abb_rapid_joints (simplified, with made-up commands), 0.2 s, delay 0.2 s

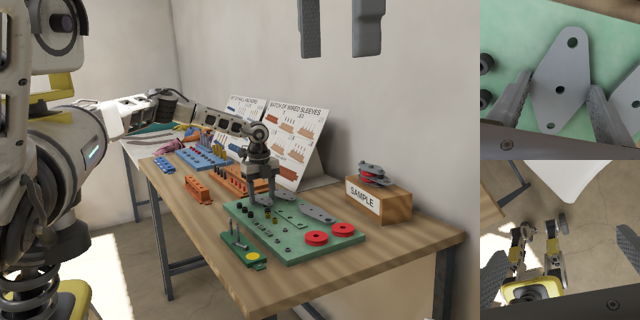R joints -22 147 49 78 -41 107 -148, 398 -243 1310, 0 0 -100, 0 -100 0, 110. L joints 95 62 -120 71 -79 68 -70, 473 470 875, 0 1 -100, 97 23 0, 58. Torso joints 433. Base. Camera 244 -584 1308, 15 95 -27, 98 -18 -9
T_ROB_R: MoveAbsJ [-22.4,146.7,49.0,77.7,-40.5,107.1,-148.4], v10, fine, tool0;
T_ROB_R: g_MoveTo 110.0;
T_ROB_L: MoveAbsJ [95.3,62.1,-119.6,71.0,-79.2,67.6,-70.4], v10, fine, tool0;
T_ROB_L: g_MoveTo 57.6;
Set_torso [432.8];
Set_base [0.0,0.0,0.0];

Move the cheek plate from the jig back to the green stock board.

T_ROB_L: MoveAbsJ [95.1,62.0,-119.6,70.8,-79.2,67.4,-70.4], v10, fine, tool0;
T_ROB_L: g_MoveTo 67.6;
